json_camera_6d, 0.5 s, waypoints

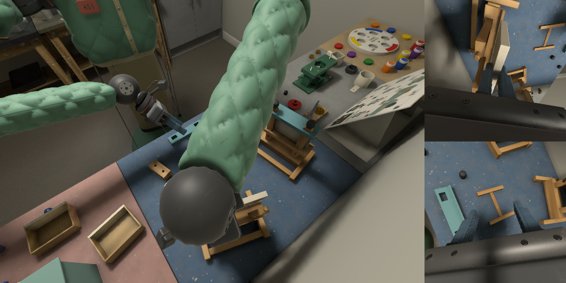R -110 -50 699, 72 50 49, 32 39 -86, 65. L 27 142 430, 21 33 92, -31 -87 38, 11. Camera 691, -4 -55 -83
{"right": {"position": [-0.110, -0.050, 0.699], "rotation": [0.620, -0.775, -0.125, 0.316, 0.392, -0.864], "gripper": 0.065}, "left": {"position": [0.027, 0.142, 0.430], "rotation": [-0.925, 0.370, 0.082, -0.314, -0.870, 0.381], "gripper": 0.011}}

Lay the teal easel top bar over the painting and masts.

{"right": {"position": [-0.166, -0.022, 0.766], "rotation": [0.394, -0.774, -0.497, 0.500, 0.634, -0.590], "gripper": 0.065}, "left": {"position": [0.027, 0.142, 0.429], "rotation": [-0.925, 0.370, 0.081, -0.315, -0.870, 0.380], "gripper": 0.000}}
